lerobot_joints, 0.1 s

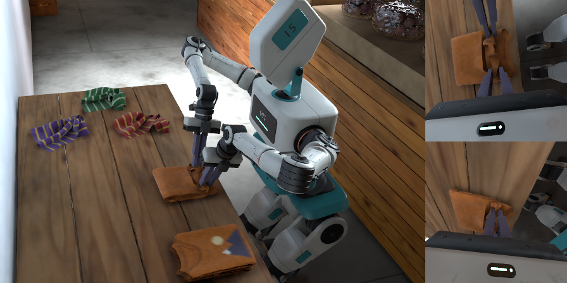R joints 114 41 -104 132 -87 60 -1, 365 -50 842, 21 34 -92, -98 0 -22, 7. L joints 117 45 -106 133 -86 59 -5, 366 67 843, 21 -34 -92, -97 0 -22, 19. Torso joints 203. Base. Camera 827 1347 1864, -29 -79 -53, -95 31 6
{"right_j1.pos": 114.5, "right_j2.pos": 41.4, "right_j3.pos": -103.8, "right_j4.pos": 131.6, "right_j5.pos": -86.9, "right_j6.pos": 60.0, "right_j7.pos": -1.2, "right_grip.pos": 6, "left_j1.pos": 116.6, "left_j2.pos": 45.4, "left_j3.pos": -106.3, "left_j4.pos": 133.0, "left_j5.pos": -85.6, "left_j6.pos": 58.8, "left_j7.pos": -4.5, "left_grip.pos": 15, "t1.pos": 203.4, "forward.pos": 0.0, "left.pos": 0.0, "turn_left.pos": 0.0}

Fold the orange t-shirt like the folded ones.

{"right_j1.pos": 113.2, "right_j2.pos": 41.5, "right_j3.pos": -102.9, "right_j4.pos": 129.0, "right_j5.pos": -81.4, "right_j6.pos": 60.8, "right_j7.pos": -4.8, "right_grip.pos": 17, "left_j1.pos": 115.3, "left_j2.pos": 45.2, "left_j3.pos": -105.5, "left_j4.pos": 130.0, "left_j5.pos": -79.7, "left_j6.pos": 59.8, "left_j7.pos": -8.4, "left_grip.pos": 21, "t1.pos": 203.4, "forward.pos": 0.0, "left.pos": 0.0, "turn_left.pos": 0.0}
